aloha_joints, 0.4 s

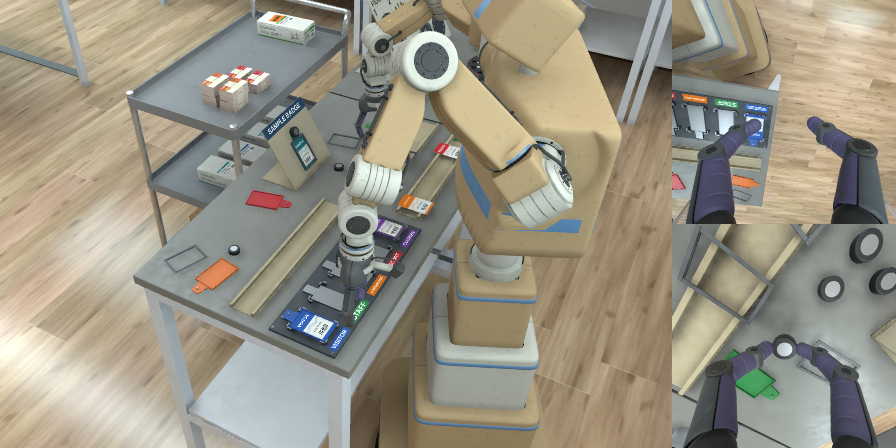R joints 90 70 -122 92 -58 -1 97, 313 -505 46, 0 1 -100, 96 26 0, 24, tips 0 -20 145, 0 21 146. L joints 139 -17 146 126 36 19 73, 324 332 226, 0 0 -100, 22 98 0, 53, tips 0 35 146, 0 -35 147. Torso joints 621. Base. Camera 292 1203 1204, 6 -75 -66, -100 -7 0
[2.422, -0.296, 2.549, 2.195, 0.625, 0.333, 1.273, 0.42, 0.000, 0.035, 0.146, 0.000, -0.035, 0.147, 1.575, 1.216, -2.131, 1.606, -1.006, -0.016, 1.689, 0.19, 0.000, -0.020, 0.145, 0.000, 0.021, 0.146, 0.621, 0.000, 0.000, 0.000]

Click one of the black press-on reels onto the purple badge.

[2.421, -0.296, 2.549, 2.195, 0.625, 0.333, 1.273, 0.42, 0.000, 0.035, 0.146, 0.000, -0.035, 0.147, 1.590, 1.215, -2.121, 1.641, -1.032, -0.025, 1.695, 0.08, 0.000, -0.011, 0.142, 0.000, 0.007, 0.142, 0.621, 0.000, 0.000, 0.000]
